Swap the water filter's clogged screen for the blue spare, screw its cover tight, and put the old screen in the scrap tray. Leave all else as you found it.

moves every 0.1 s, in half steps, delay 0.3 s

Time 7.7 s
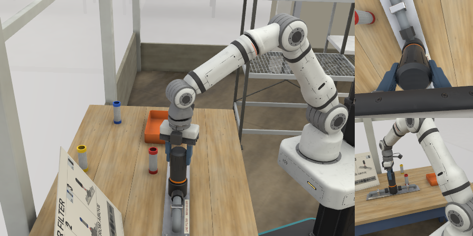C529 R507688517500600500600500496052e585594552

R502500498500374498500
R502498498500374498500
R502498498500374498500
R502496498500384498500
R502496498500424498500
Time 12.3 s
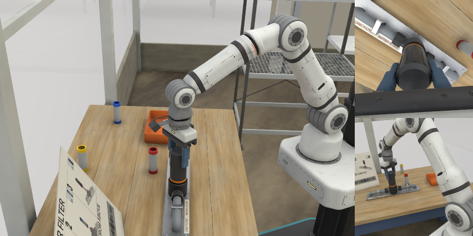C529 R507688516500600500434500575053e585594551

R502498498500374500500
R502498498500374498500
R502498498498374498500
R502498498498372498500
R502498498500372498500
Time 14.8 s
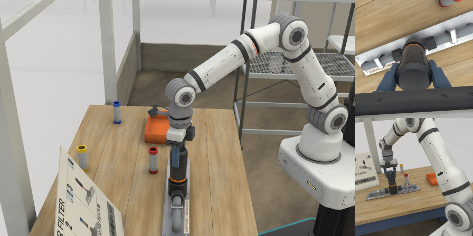C529 R507687516500600500507500600053e586593552

hold
R502496498500498500510
R502498498500506500509
R502498498502548498500
R500500500502594498500
R500502500500618500500
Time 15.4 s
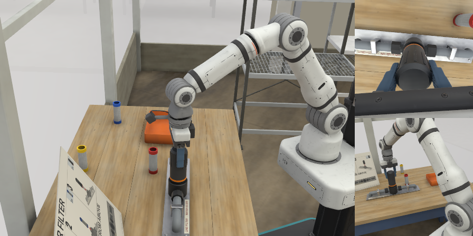C529 R507687516500600500484500599056e586593552

R502500500500624502500
R502498500500624500500
R500500500500624500500
R498500502502624500500
R500500502502624500500
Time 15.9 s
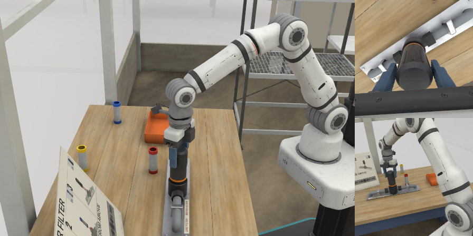C529 R507687516500600500566500575062e586593552

R500500500500624500500
R500500500500624500500
R500498500500624500500
R500498500502624500500
R500500500502624500500
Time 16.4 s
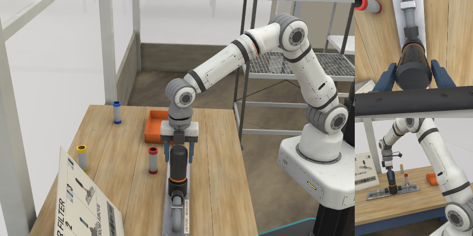C529 R507687516500600500597500474062e585594552

R500500500500624500500
R502500500500624502500
R502498500500624502500
R500498498500624500500
R500500500500624500500
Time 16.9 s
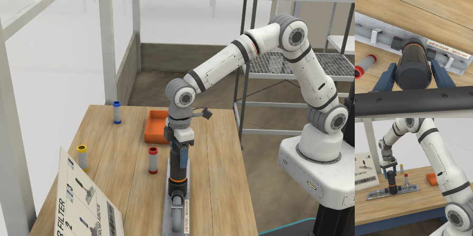C529 R507687516500600500520500402062e586593552

R500500500500624500500
R500500500500624500500
R500500500500624500500
R500500500502624500500
R500498500502624500500
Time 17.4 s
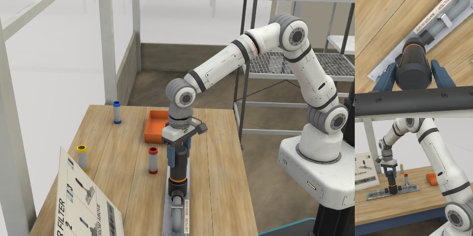C529 R507687516500600500421500439062e585594551

R500498500500624502500
R500500502500624502500
R502500500500616500460
R500500500500574500460
R500500500500528500460
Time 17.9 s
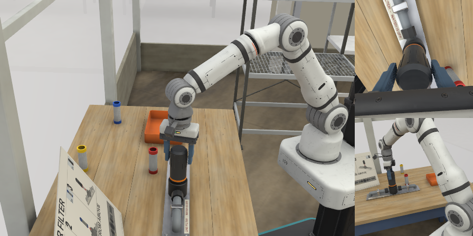C529 R507687516500600500410500544062e586593552

R500498500500504500460
R502498498500500500490
R502498498500500500490
R502498498500492500490
R502498498500450500500
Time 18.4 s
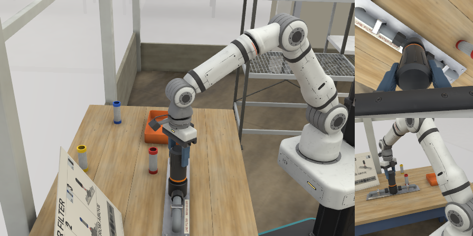C529 R507687516500600500438500578052e585594552

R502498498500404500500
R502498498500380500500
R502498500500374500500
R502498500500374500500
R502498500500374500500
